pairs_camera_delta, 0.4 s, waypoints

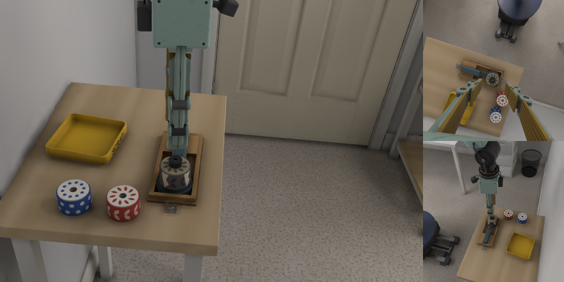R -60 -33 795, -7 80 60, 11 60 -79, 70. Camera 609, 7 -80 -60

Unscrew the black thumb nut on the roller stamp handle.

position x=-4 y=+55 z=+46 grip=-28
